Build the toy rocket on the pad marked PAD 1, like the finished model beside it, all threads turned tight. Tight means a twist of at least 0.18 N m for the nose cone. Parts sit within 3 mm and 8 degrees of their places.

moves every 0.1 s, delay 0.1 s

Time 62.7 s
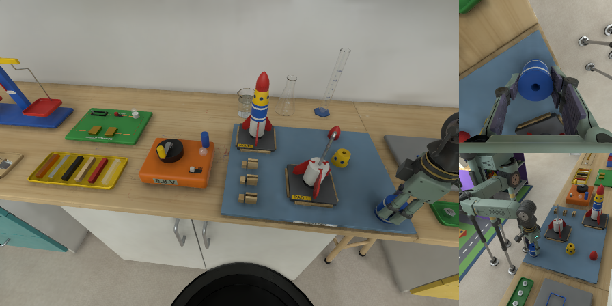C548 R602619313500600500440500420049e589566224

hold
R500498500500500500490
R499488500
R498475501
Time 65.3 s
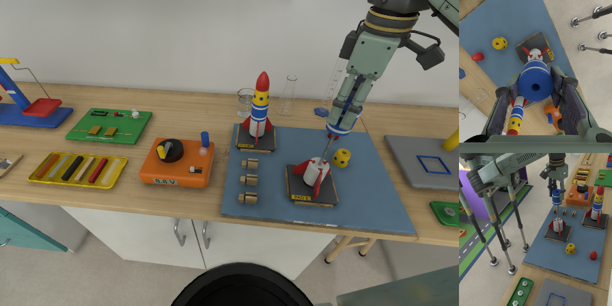C548 R559565336500600500440500420048e583537256

hold
hold
R499503502
R499507503
R499510502
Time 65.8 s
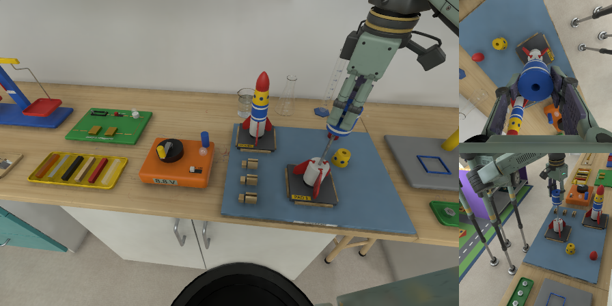C548 R559566337500600500440500420048e583537256

R500511501
R500519500
R500529500
R500538500
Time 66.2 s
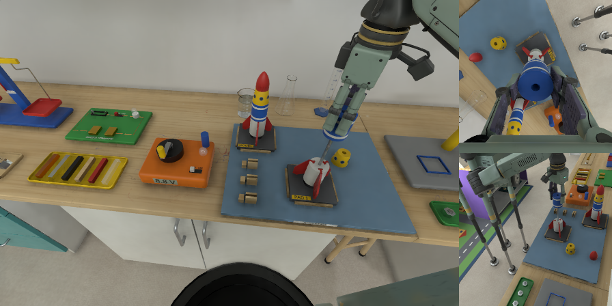C548 R559572337500600500440500420048e585541255

R500541500
R500542500e509522497
R500538500
R500528500
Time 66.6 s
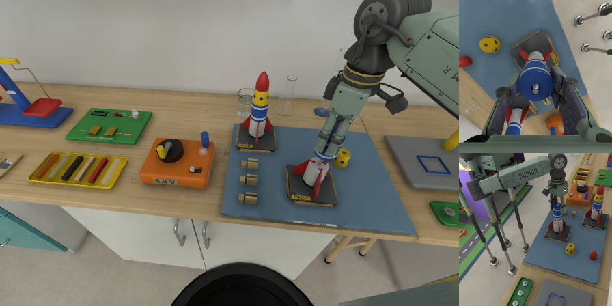C548 R559589337500600500440500420048e588549254

R500518500
R500508500
hold
hold
